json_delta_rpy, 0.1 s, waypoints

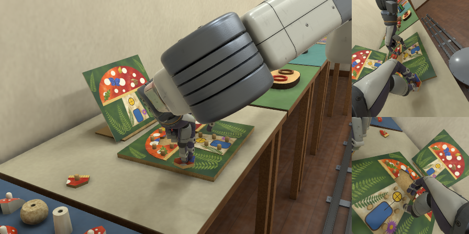R 453 -27 46, 0 3 -100, 96 28 1, 33, tips 15 23 124, 24 71 125, 7 71 125, -10 41 62, -22 40 57. L 406 183 67, -1 -4 -100, -16 99 -4, 4, tips 15 -34 125, 24 -51 126, 6 -55 125, -10 -41 61, -21 -40 56. Base. Camera 82 882 483, 41 -83 -38, -90 -44 -2

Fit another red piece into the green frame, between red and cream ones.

{"right": {"position": {"x": 14.5, "y": -49.0, "z": 21.2}, "rotation": {"roll": -0.4, "pitch": -0.3, "yaw": 9.3}, "grip": 0.35, "thumb": {"thumb_x": 0.0, "thumb_y": -0.1, "thumb_z": 0.2}, "index": {"index_x": 0.0, "index_y": -0.9, "index_z": -0.1}, "middle": {"middle_x": 0.0, "middle_y": 1.3, "middle_z": -0.1}, "ring": {"ring_x": 0.0, "ring_y": -0.1, "ring_z": 3.0}, "little": {"little_x": 0.9, "little_y": 0.0, "little_z": 1.8}}, "left": {"position": {"x": 56.9, "y": -63.4, "z": 3.7}, "rotation": {"roll": -1.9, "pitch": 3.2, "yaw": 31.4}, "grip": 0.01, "thumb": {"thumb_x": 0.9, "thumb_y": -5.7, "thumb_z": -1.2}, "index": {"index_x": -0.6, "index_y": 2.2, "index_z": -0.8}, "middle": {"middle_x": 0.2, "middle_y": 3.1, "middle_z": -1.2}, "ring": {"ring_x": -0.1, "ring_y": 0.3, "ring_z": 0.5}, "little": {"little_x": 0.4, "little_y": 0.0, "little_z": -0.1}}}
